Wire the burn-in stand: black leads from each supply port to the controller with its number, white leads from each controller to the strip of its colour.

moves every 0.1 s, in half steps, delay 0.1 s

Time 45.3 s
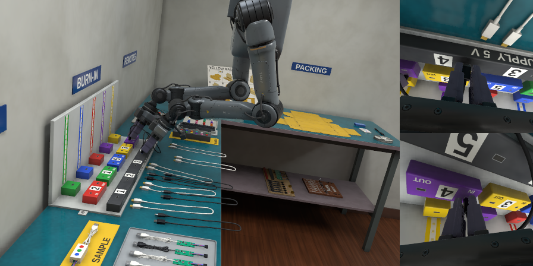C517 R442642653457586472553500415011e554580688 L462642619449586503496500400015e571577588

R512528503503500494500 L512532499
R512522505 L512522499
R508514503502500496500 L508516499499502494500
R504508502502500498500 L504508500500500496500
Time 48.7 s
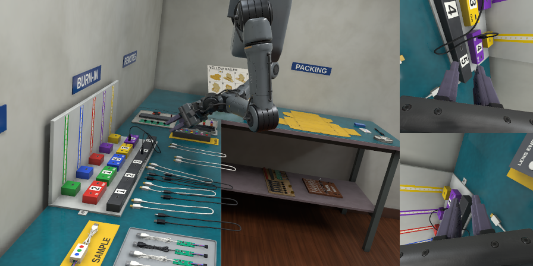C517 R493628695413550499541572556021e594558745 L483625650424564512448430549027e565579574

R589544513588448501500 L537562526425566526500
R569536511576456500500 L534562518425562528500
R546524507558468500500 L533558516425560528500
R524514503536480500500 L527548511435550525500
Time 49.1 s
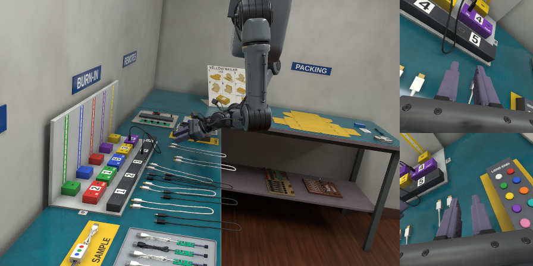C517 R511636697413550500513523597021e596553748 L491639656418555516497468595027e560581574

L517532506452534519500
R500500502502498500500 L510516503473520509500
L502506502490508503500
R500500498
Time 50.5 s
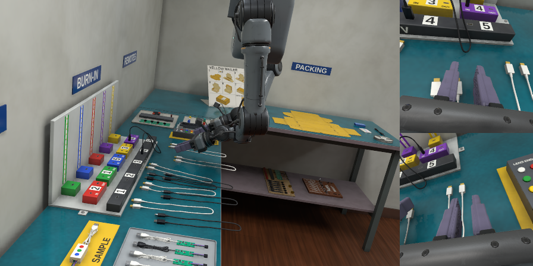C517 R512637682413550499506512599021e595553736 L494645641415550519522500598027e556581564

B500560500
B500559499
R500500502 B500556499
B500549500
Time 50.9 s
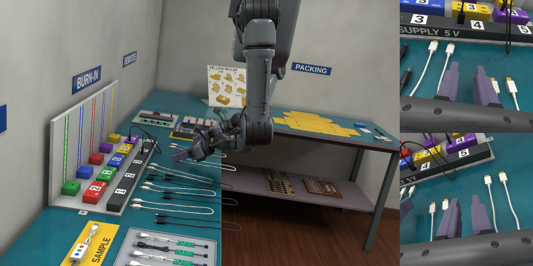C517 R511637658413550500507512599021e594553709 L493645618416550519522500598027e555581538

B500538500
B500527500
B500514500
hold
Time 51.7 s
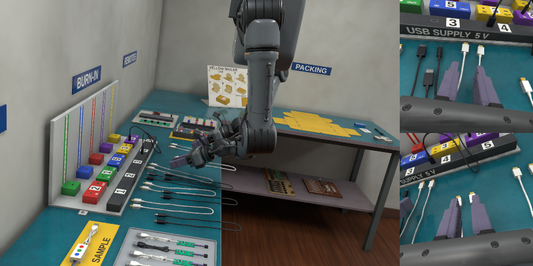C517 R510637640413550500507512599021e594553690 L492645599416550519522500598027e554581519

hold
hold
L469500505
L440502512
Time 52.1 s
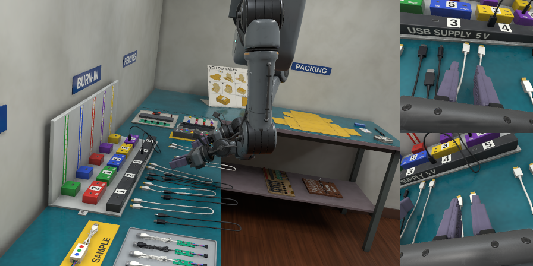C517 R510637639413550500507512599021e594553690 L491645599416550519522500597027e554581519

L426502514
L432508513500498500500
L449522511
L461532508
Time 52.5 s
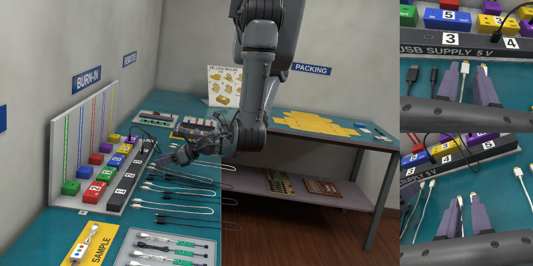C517 R510637639413550500507512599021e593553690 L476647602415550518521500598027e547582522

L475528505
L490520503
L500512500
hold
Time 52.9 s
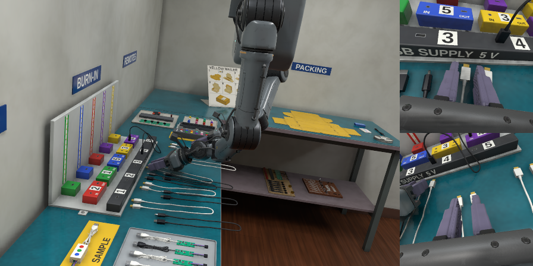C517 R510637639413550500507512599021e594553690 L472652603415550519521500598027e543582527

hold
L500502498500500498473
hold
hold
hold
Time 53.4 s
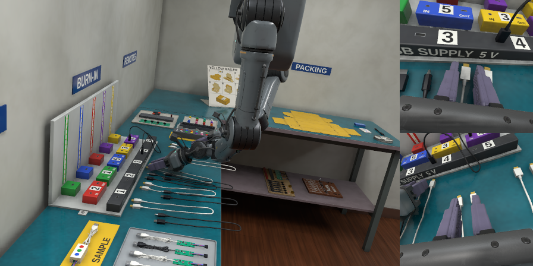C517 R510637639413550500507512599021e594553690 L472652603415550519521499598027e543582527

hold
hold
hold
hold
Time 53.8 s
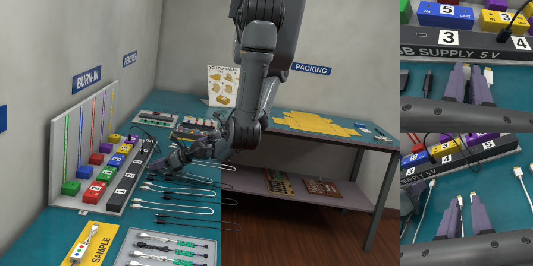C517 R510637639413550500507512599021e593553690 L471652603415550518521500598015e543582526

R500502484502500500500 L504484498
R498506464504502500500 L507464493
R497510431504504500500 L511444469
R498512409506504499500 L516434443498502502500
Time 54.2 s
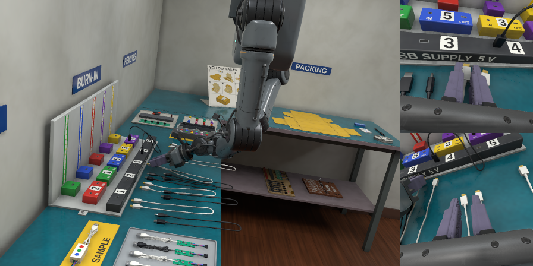C517 R510638634413550502508510599021e594555686 L472647602416550519521499598015e544582524

R497514397506502499500 L517454417500504502500
R497514399506502501500 L515480399
R496514401506502501500 L513492399500502500500
R496514401506504499500 L512496409500504500500
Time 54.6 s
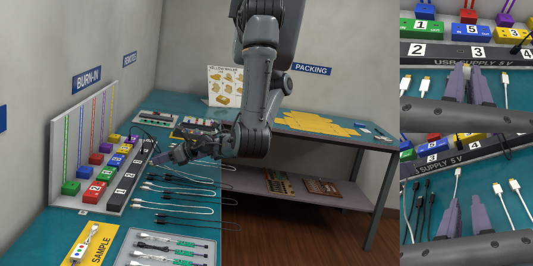C517 R509641612413550506510506599021e595564666 L476638583416550520523500597015e546580503

R496512407506504499500 L509496435
R497510417504502498500 L504498460500502502500e492484461
R498508445504502498500 L501500486
R497506470504502500500 L498500498
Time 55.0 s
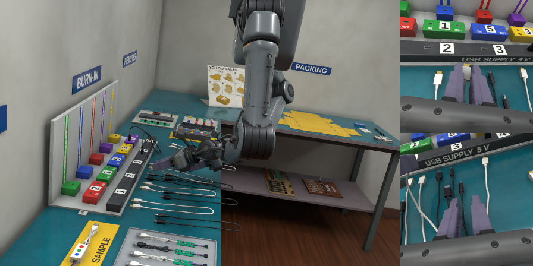C517 R508644592414550510512501599021e593569645 L477637570416550522525500597015e545574488

R499502486
hold
hold
R500502500
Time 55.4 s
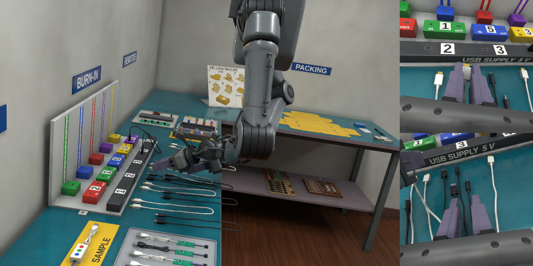C517 R508644589414550511513500599021e591569639 L477637570416550522525500597015e545574487

hold
R496500500500500500489
R481502504
R465506506500498500500
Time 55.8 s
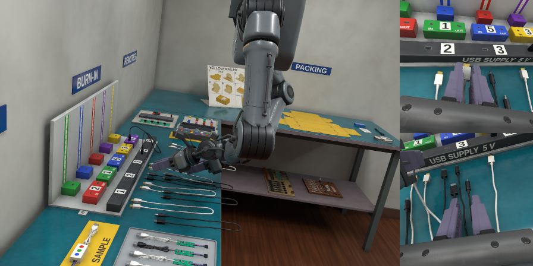C517 R507644589414550511513500599021e591570639 L477638570416550522525500597015e545574487

R457510507500496500500
R459512508500496500500
R465520506500496498500
R474526503
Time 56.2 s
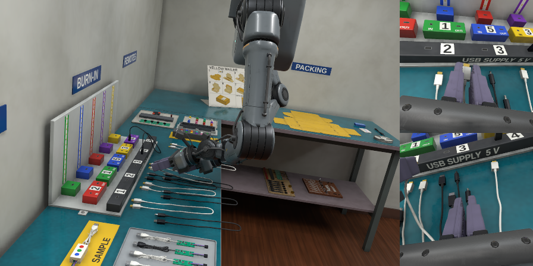C517 R498647591414550509510500599009e587572640 L477637570416550522525500597015e545574487

R484526502500498500500
R492522501500498500515
R498512500
R500504500
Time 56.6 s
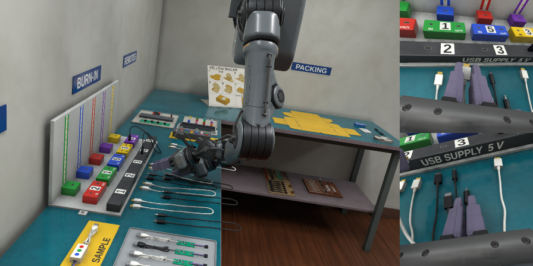C517 R495652592414550508509500600009e583574640 L477637570416550522525500597015e545574487

hold
R500502500500500500500
hold
R497502490
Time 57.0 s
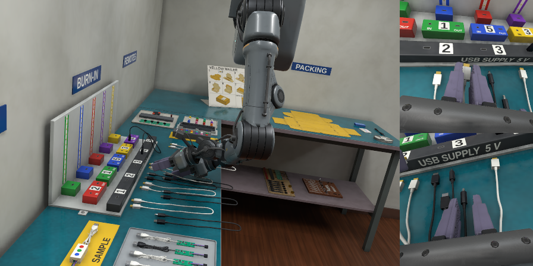C517 R495652593414550508509499600024e583574640 L477638571416550522525500597015e545574487

R487502493
R476502495
R470504497
R470504501500500500476
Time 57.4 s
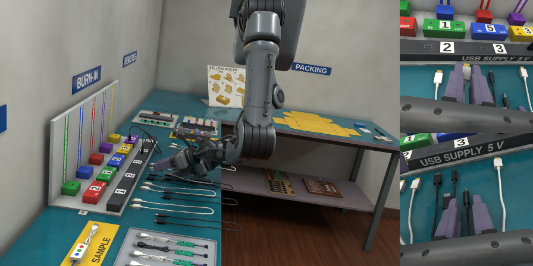C517 R494652592414550508509500600024e582574640 L478638570416550522525500597015e545574487

R472504503
hold
R477504504
hold
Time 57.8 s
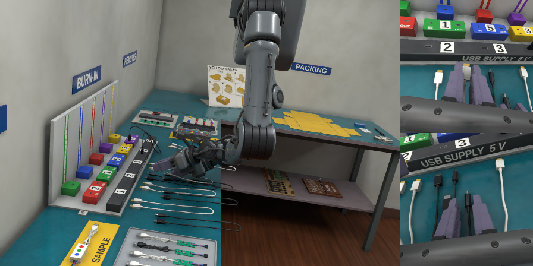C517 R492652592414551507508500600018e581575640 L478638570416550522525500597015e545574487

hold
hold
hold
hold
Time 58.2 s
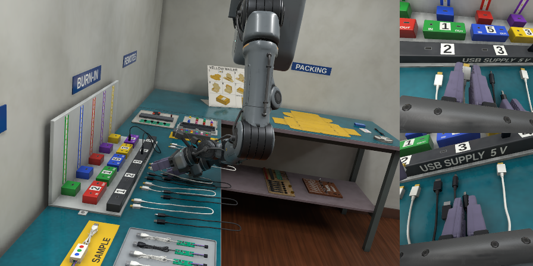C517 R490652592414550508509500600011e580575640 L477637570416550522525500597015e545574487

hold
R504504502500500500511
hold
hold
hold
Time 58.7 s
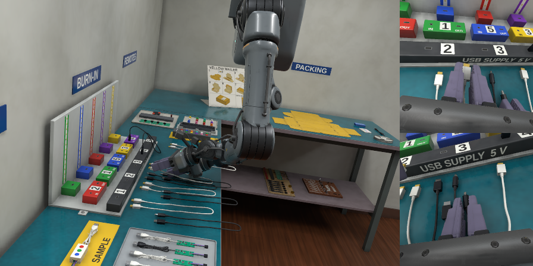C517 R490652592413549507509501600018e580575640 L477637570416550522525500597015e545574487

hold
hold
R501504506
R497500506
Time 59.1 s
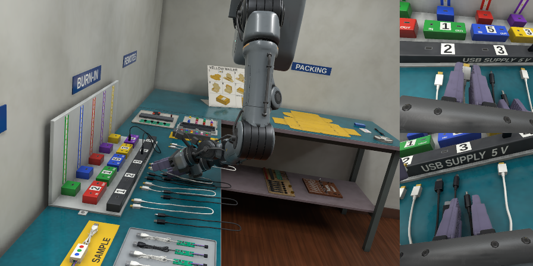C517 R490652591413549507509501600021e580575640 L477637570416550522525500597015e545574487

R493500505
R489502505
R488502503
R490504503
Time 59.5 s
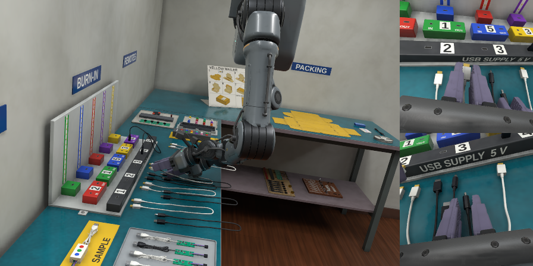C517 R489652592414550507509500600022e580576640 L478638570416550522525500597015e545574487

R490504503500500500479
hold
hold
hold
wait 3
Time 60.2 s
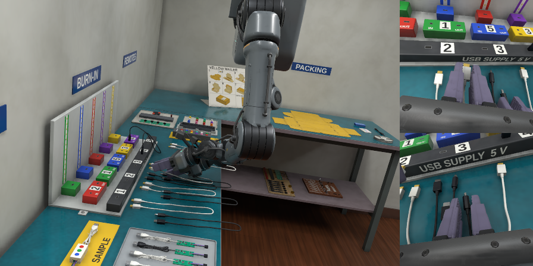C517 R489652592414550508509500600013e579576640 L478638570416550522525500597015e545574487

hold
hold
hold
hold
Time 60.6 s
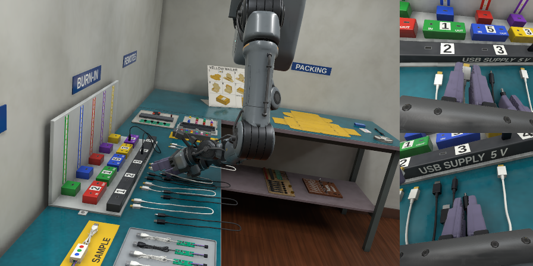C517 R488652592414550508509500600011e579576640 L477637570416550522525500597015e545574487

R500504500500500498511
hold
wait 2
R499504494500500500500
hold
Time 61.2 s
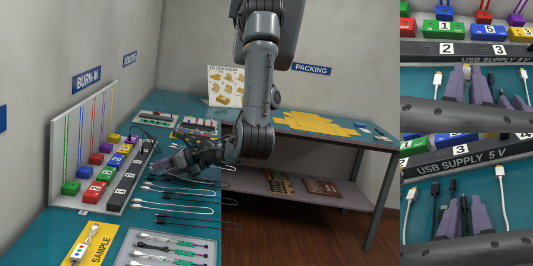C517 R488652593414550508509500600021e579576640 L477638570416550522525500597015e545574487

hold
hold
R499502494
R499498494
R494498495
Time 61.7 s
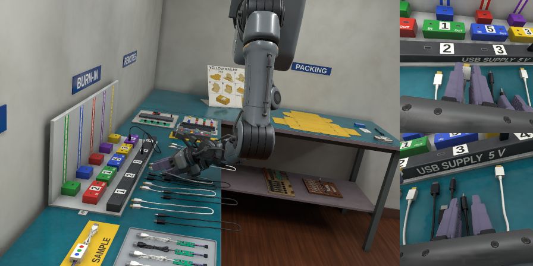C517 R488652593414550508510500600022e579576640 L477638570416550522525500597015e545574487

R492498499
R494500501
R496502500
R498504498
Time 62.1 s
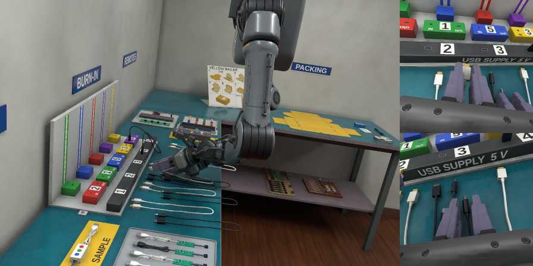C517 R487652593414550508509500600022e578576640 L477637570416550522525500597015e545574487

hold
hold
R500502498500500500479
hold
hold
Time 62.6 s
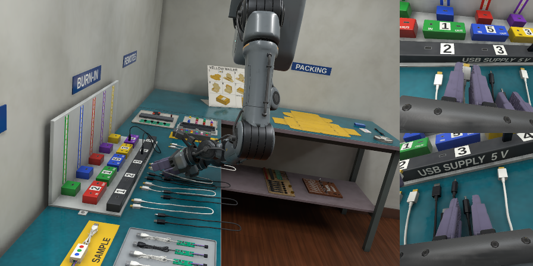C517 R486652592414550508510500600022e578576639 L477637570416550522525500597015e545574487

hold
hold
hold
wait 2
R504486504
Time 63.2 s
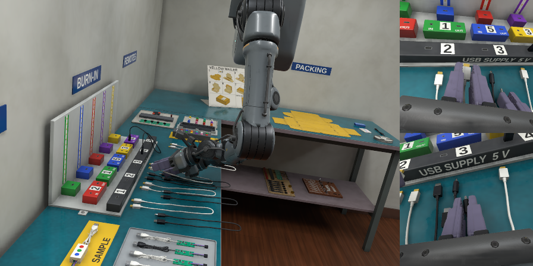C517 R486652592413550508509500600011e578576639 L477637570416550522525500597015e545574487

R509468511500498498500 L500500502
R519454532500492500500e516494576 L500500516
R528452559500486500500e514488616 L496502534500498500500
R531472584500480500500 L493502562
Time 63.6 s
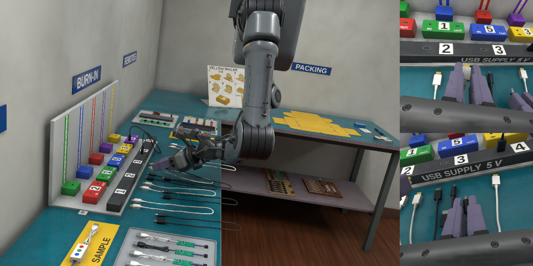C517 R490645597414550504505500600011e581575648 L477638572416550522525500597015e545575488

R532492594500476502500 L491504582500498498500
R531502590500476502500 L491504588500496498500
R528504579500476500500 L489506587
R520502556500478500500 L489520581
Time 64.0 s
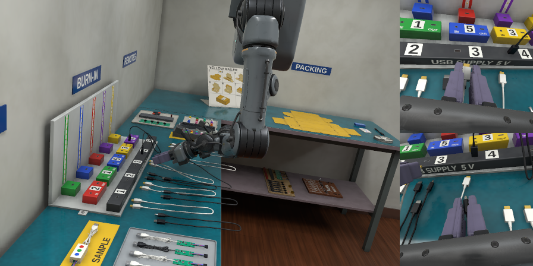C517 R497643616414550489488500599011e583568677 L475638590416550520523499597015e545580504

R511500533500482500500 L489534569500498500500
R504500515 L489546543
L492552519
R500502496 L496542502
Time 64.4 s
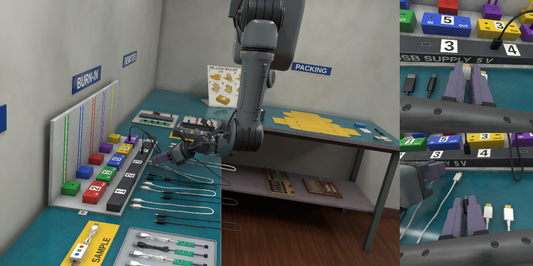C517 R499643623416550481477500597011e580561691 L473647603415550519522500598015e544582522

L496526500500500500510
L498512502
hold
hold
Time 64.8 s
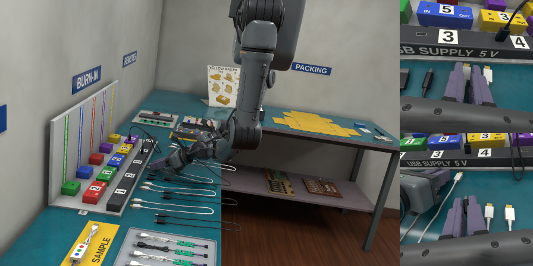C517 R499643623416550481477500597011e581562690 L472652603415550519522500598015e544582526

hold
hold
L502498500
L506484499
L515470496
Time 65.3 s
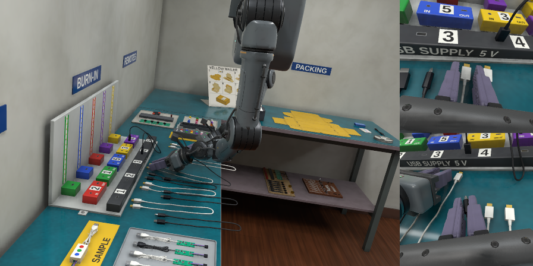C517 R499643623416550481477500597011e581562690 L472652603415550519522500598025e544582526

L547470477500496500500
L579476456500492500500
L598486446500490500500
L601496442500488500500
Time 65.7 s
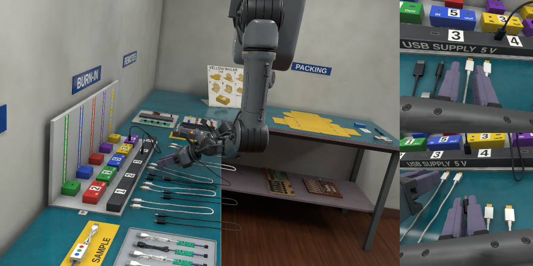C517 R499643623416550481477500597011e580562690 L482646598415550517519499598025e550582519

L592500445500488502500
L581500452500488502500e577480492
L560500464498488500500e578478502
L538500480498490500500e555482510
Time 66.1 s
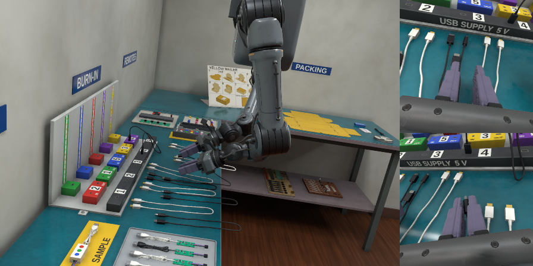C517 R499643623416550481477500597011e581562690 L503645586414550509510499599025e565578514

L513498491e527490509
L502500498500498500500e508496503
L500500500
hold
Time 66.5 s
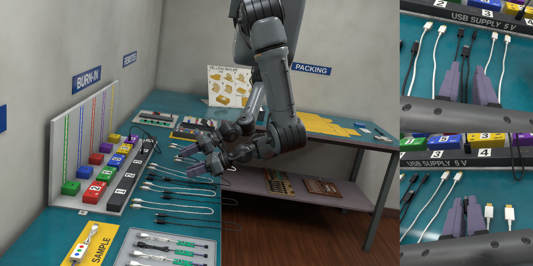C517 R499643623416550481477500597011e581562690 L508645583414550505506500600025e573576516

hold
L498500500
hold
L498500500
hold
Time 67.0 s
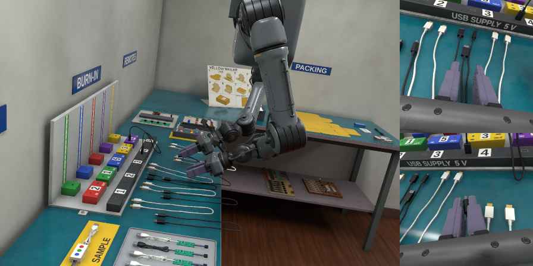C517 R499643623416550481477500597011e581562690 L508645583414550505506500600025e573576516

hold
hold
L464502500500502500475
L426502500500504500500
L410502498500506500500
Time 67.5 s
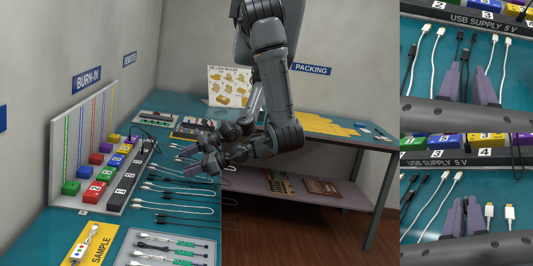C517 R500643623416550481477500597011e581562690 L503645583414550506507500600025e571576515

L413504501500508500500
L419512503
L427522504
L455528505500502500500
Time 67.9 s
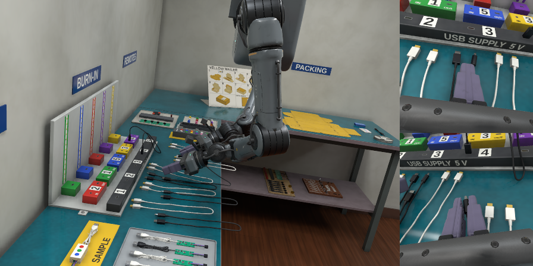C517 R499643623416550481477500597011e581562690 L483647583414550509510500599000e561579513

L485530504
L501520506
L503506512
L502500518
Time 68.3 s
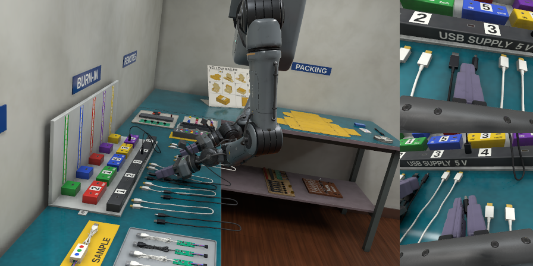C517 R499643623416550481477500597011e581562690 L480652585414550509511500599000e557581516

L502498516
L505482507
L513466493500500500525
L536468486
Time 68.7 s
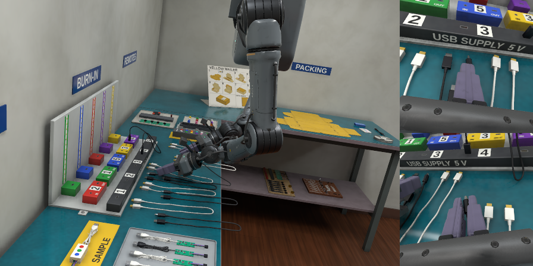C517 R499643623416550481477500597011e581562690 L481649587414550510511500599000e557581518

L562478482
L582488487
L583492491
L565496493
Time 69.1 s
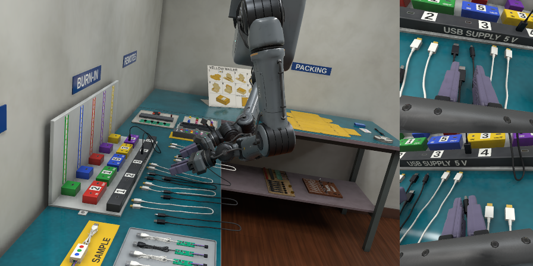C517 R499643623416550481477500597011e581562690 L495645584414550510511500599025e564578512

L543500494
L520500498
L506500501
hold
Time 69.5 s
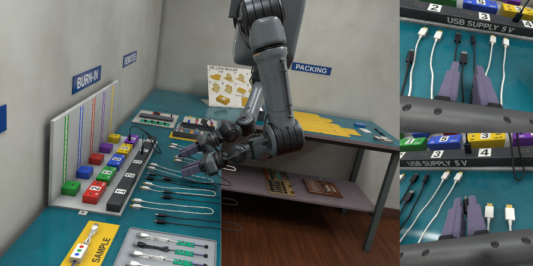C517 R499643623416550481477500597011e581562690 L503644583414550510511500599025e570576512

hold
L486504499500500500484
L472508497500498500500
L466510498
